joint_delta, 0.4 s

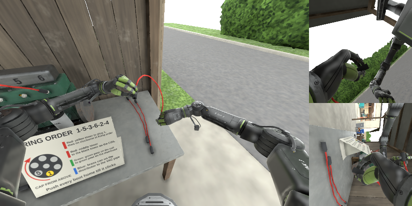R joints 63 40 -79 82 -38 51 42, 506 -34 185, 44 65 -62, -68 69 25, 13, tips 15 32 124, 24 61 125, 5 59 125, -10 43 56, -22 42 51. L joints 83 43 -92 73 15 82 71, 466 90 414, -22 -92 -34, 23 29 -93, 13, tips 15 -34 124, 24 -62 125, 6 -62 125, -10 -43 56, -22 -42 51. Torso joints 399. Base. Head 0 41. Camera 108 0 676, 75 0 -66, 0 -100 0

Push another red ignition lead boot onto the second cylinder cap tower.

R561568487597480442613487t503528489i498487495m500485492r500500500l500500500 L505549496545445470349487t502473489i498513496m499514494r500501500l500500500 T499 B500500500
